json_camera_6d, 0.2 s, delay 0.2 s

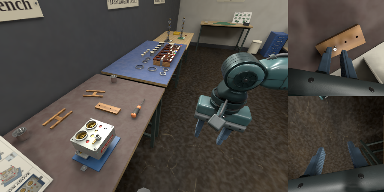R 189 118 383, -1 80 61, -90 -26 33, 50. L -660 290 488, 1 80 60, 97 -16 20, 20. Base. Head 0 37. Camera 588, 0 -80 -60
{"right": {"position": [0.189, 0.118, 0.383], "rotation": [-0.426, 0.544, -0.723, -0.905, -0.265, 0.334], "gripper": 0.050}, "left": {"position": [-0.660, 0.290, 0.488], "rotation": [-0.250, -0.583, 0.773, 0.968, -0.155, 0.196], "gripper": 0.020}, "base": [0.000, 0.000, 0.000], "head": [-0.002, 0.646]}

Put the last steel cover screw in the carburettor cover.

{"right": {"position": [0.189, 0.118, 0.383], "rotation": [-0.425, 0.544, -0.723, -0.905, -0.264, 0.333], "gripper": 0.050}, "left": {"position": [-0.661, 0.302, 0.497], "rotation": [-0.250, -0.584, 0.773, 0.968, -0.156, 0.195], "gripper": 0.020}, "base": [0.000, 0.000, 0.000], "head": [-0.002, 0.646]}
